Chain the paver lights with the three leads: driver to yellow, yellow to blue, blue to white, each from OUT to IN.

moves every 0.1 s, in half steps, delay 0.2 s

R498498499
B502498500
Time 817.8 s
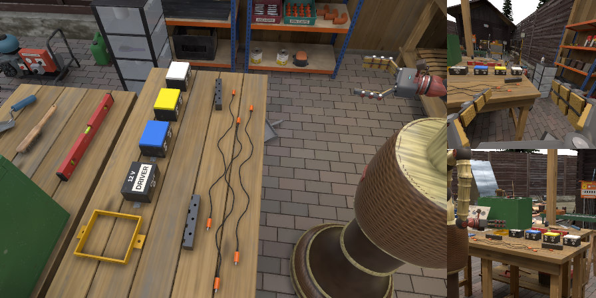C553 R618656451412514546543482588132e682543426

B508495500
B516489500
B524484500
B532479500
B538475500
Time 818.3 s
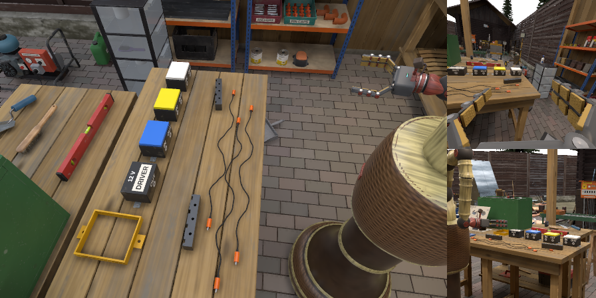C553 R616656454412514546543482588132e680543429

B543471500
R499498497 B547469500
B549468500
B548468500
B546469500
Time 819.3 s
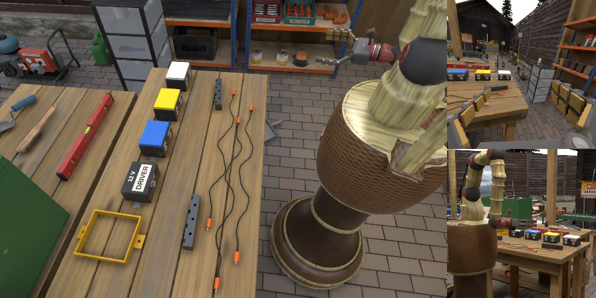C553 R594655498412514546543482588132e658543472

B508495500
hold
hold
hold
hold
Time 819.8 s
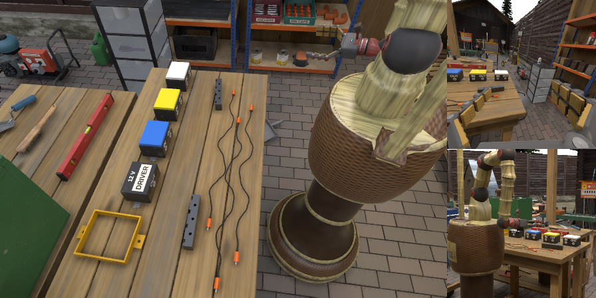C553 R589656505412514545543482589132e654543480

hold
hold
hold
hold
hold
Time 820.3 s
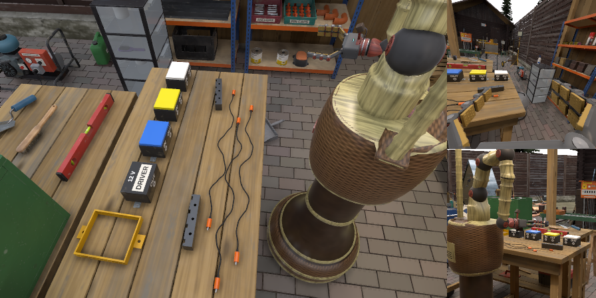C553 R589656506412515545543482589132e653543481

hold
R486496493503492499460
R470494489506484496460
R450490484512474495460
R441488479516468495500
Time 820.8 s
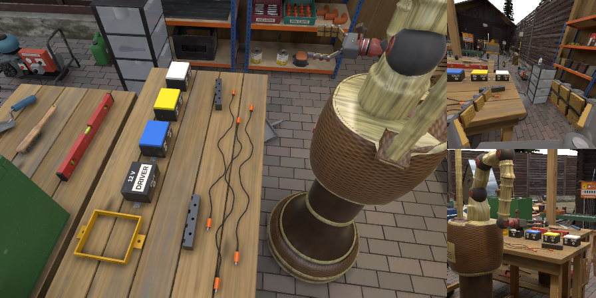C553 R586656505410514541538480590132e651543482

R436488472517464493500
R436488468517464493460
R437486466518462496460
R438488464518462496460
R441490461518462496460
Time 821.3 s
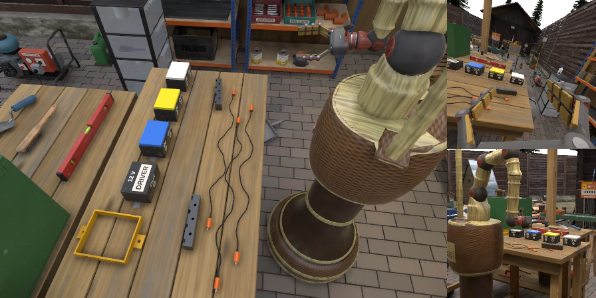C553 R570654498402516515509465593107e638540483

R444490460518462496460
R446490457519462498460
R447490458519464498467
R449492454519464498500
R452492453519464498500
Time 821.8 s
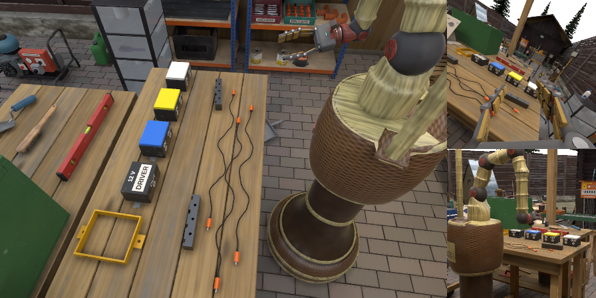C553 R557652490402518488481453586065e626537484

R455492452519462498500
R456490453521462499500
R457492452521462499500
R457494452520464501500
R460494451518464500500
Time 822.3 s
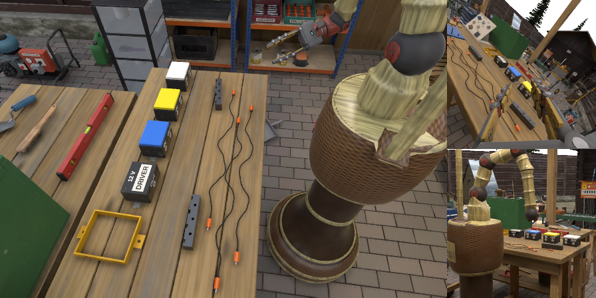C553 R545651479411524461455440566046e613534481

R464492451518464500500
R466492452520462501500
R466492452521462504500
R467494450521464504500
R469494451518464505500
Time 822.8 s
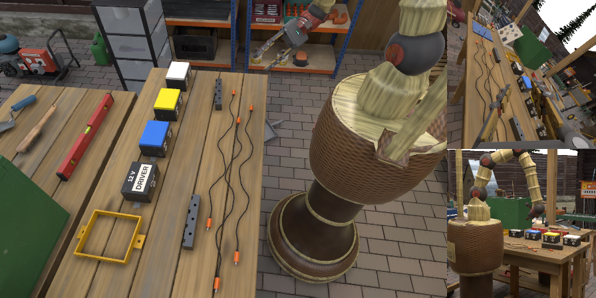C553 R534650466429533437437430535046e598531474

R471494452518464505500
R471494452518464505500
R471492452520464505500
R473492451520462505500
R475492452519462507500
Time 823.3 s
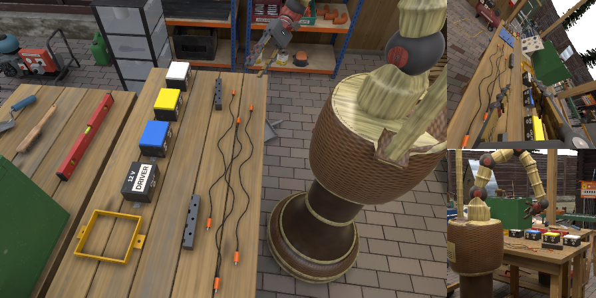C553 R527649455447541425434425506046e589529469

R474494453519464507500
R474494453519464507500
R474492453519464507500
R475490452518464509500
R475490452518464509500
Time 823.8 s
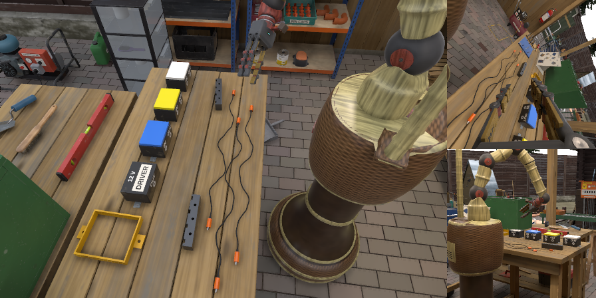C553 R521648444470551419442423472046e580526459

R474490453517464511500
R474490453517464511500
R477490452515464510500
R475488452517464511500
R475486452517464511500
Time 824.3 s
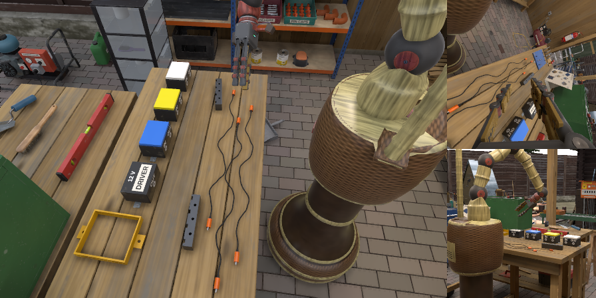C553 R515646432491562422462425445046e573523449

R473486451516464513500
R473486451514464512500
R473486451516464513500
R473482451516464513500
R474480449515464514500
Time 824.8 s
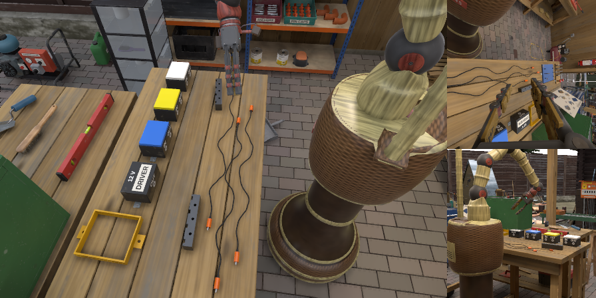C553 R508644420509572431489432428046e569520438

R474480444513464513500
R474480444512464515500
R473478444512464515500
R473478442514464516500
R474476440514464516500
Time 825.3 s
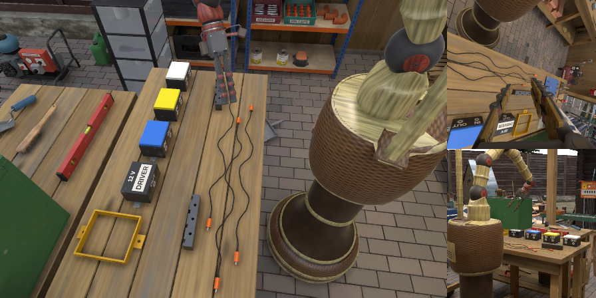C553 R501639406519582447525443421046e566517424

R475474438512464515500
R475472438512464517500
R474470435512464517500
R478468433512464517500
R477466430512464517500
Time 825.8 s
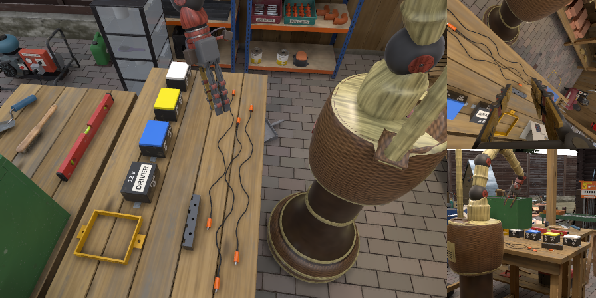C553 R495634393522590462553457427046e567515415

R478464428509464518500
R481462427509464518500
R482460424509464518500
R486460421509464518500
R485458419508464520500
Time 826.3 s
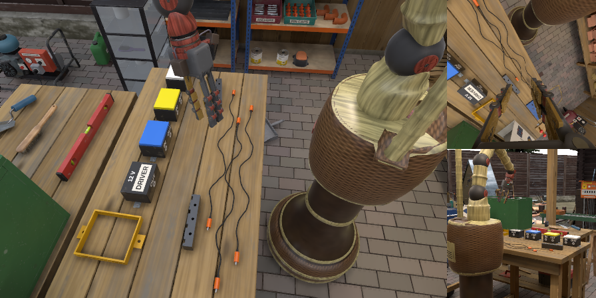C553 R489625373517596479581474448046e570513402

R490458423508468520500
R497470449504480513500
R501486480
hold
hold
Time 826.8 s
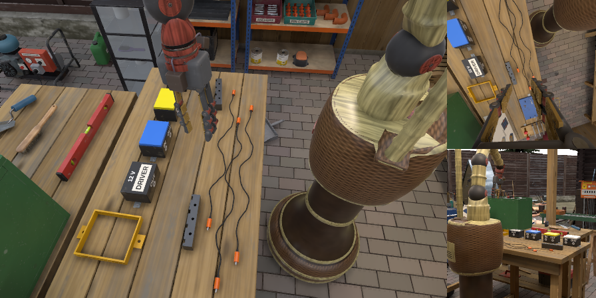C553 R487617358508599487593488466046e573511395

hold
hold
R510494498
R509494500
hold
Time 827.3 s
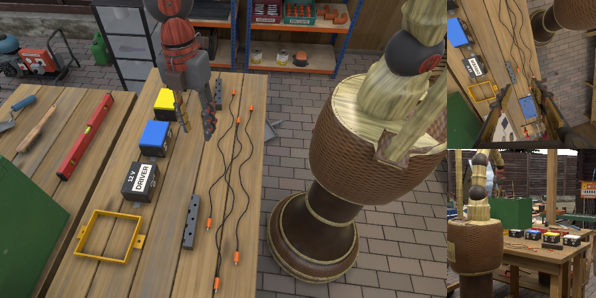C553 R487618358508599486593487465046e573511395

hold
R498482472503486508500
R495466444506474514500
R498458429507470517500
R503466441504476513500
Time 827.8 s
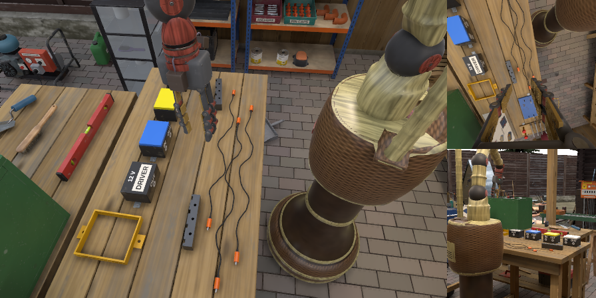C553 R486615353505599488596492473046e575510393

R501474462502484510500
R501484480502492505500
R501492494501496503500
hold
hold
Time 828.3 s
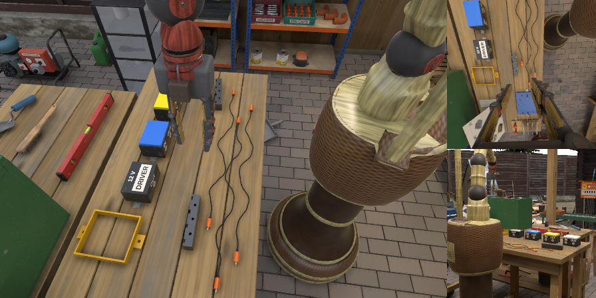C553 R486610344499600492599500486046e577510389

hold
hold
R504498502
R504504502e496506500
R504512502e496514500
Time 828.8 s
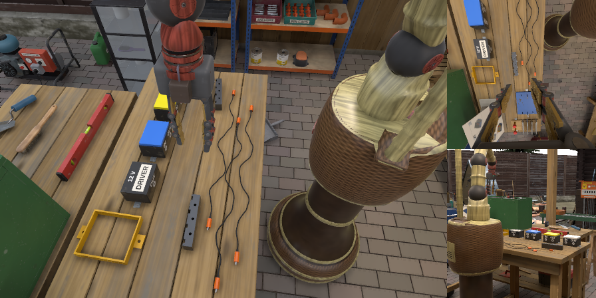C553 R486610344499600492599500486046e577510389

R504520502e496524500
R504526502e496532500
R504532502e496536500
R504538500e496538498
R504544500e495540497
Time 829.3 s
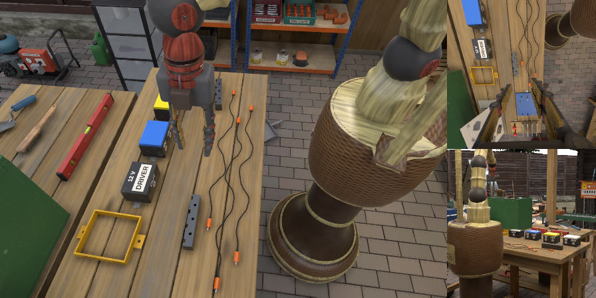C553 R486615344499600492599500486046e577513389

R504540500e494540499
R502536501e496538500
R502528501e497536501
R504530502e497536501
R504530502e498536499
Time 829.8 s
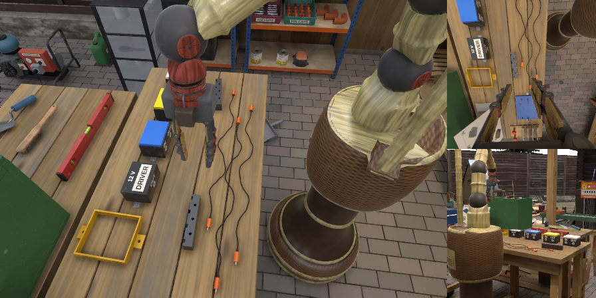C553 R486625344499600492599500486046e577523389

R504532502e496536498
R504530502e496536498
R504532500e498536499
R504532500e496538498
R504532500e496538498
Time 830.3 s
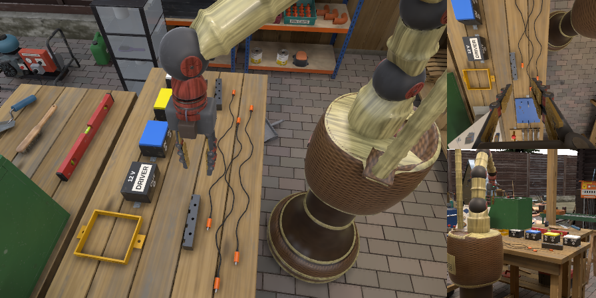C553 R486635344499600492599500486046e577533389

R502532501e496538500
R502532501e496536500
R504532502e496536500
R504530502e498536499
R504530502e498536499
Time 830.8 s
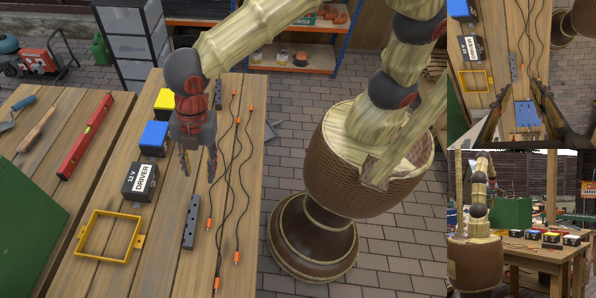C553 R486643344499600492599500486046e577540389

R504530502e498536499
R504530500e498536499
R504534500e496538498
R503534499e496538498
R502532501e496538500
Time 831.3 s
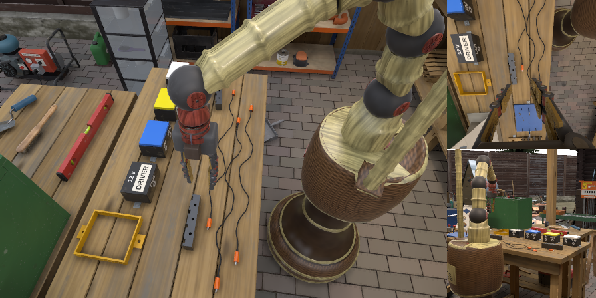C553 R486651344499600492599500486046e577549389

R502530501e497536501
R504530502e497536501
R504532502e498536499
R504532502e498536499
R504530502e498536499
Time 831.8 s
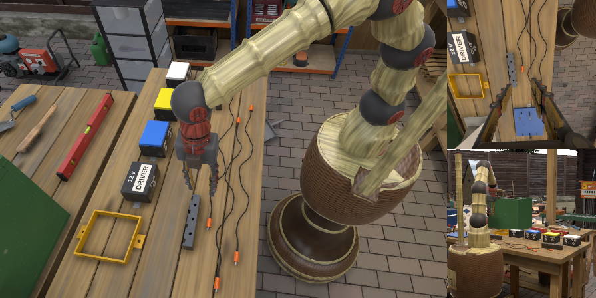C553 R486660344499600492599500486046e577558389

R504532500e496536498
R503530499e498536499
R503532499e496536498
R502530501e497536501
R504530502e497536501
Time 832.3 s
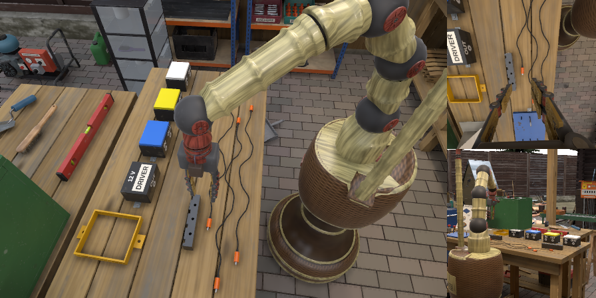C553 R486670344499600492599500486046e577568389

R504532502e497536501
R504530502e498534499
R504530502e496534498
R502528501e496534498
R503532499e498536499
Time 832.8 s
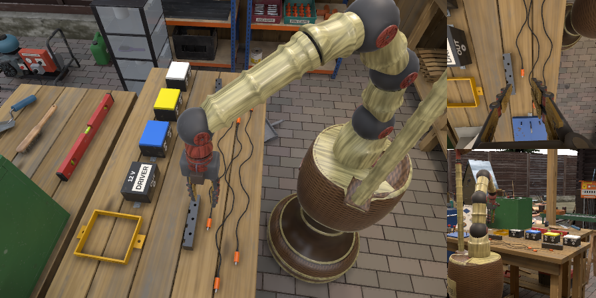C553 R486677344499600492599500486046e577575389

R503532499e496536498
R504532502e498534499
R504526502e497532501
R504528502e498534499
R503528499e498534499
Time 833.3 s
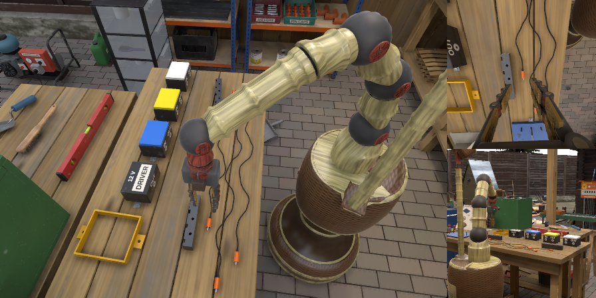C553 R486687344499600492599500486046e577585389

R502530501e496534498
R502528501e498534499
R504530502e497534501
R504530500e498534499
R503528499e498532499
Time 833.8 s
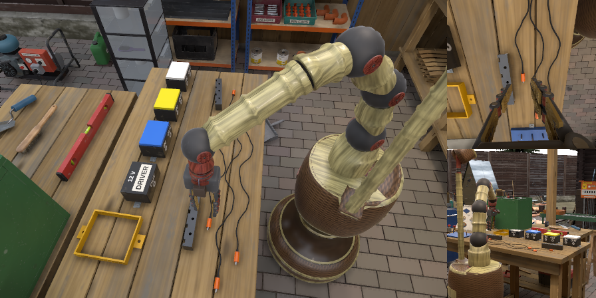C553 R486694344499600492599500486046e577591389

R502526501e498532499
R502522501e500532500
R504514502e502528501
Re502518501
hold
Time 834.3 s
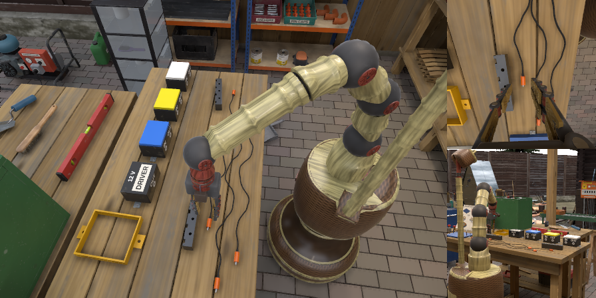C553 R486701344499600492599500486046e577601389

hold
hold
hold
R505522503498500499483
R508544506498502499500
R509564505
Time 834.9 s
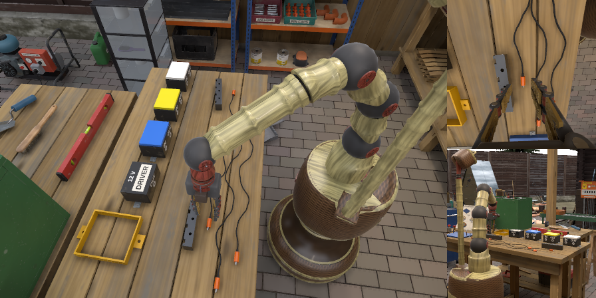C553 R486701344499600492599500486046e577601389

R506560501
R505548498
R504528500
R502510501
R502500501
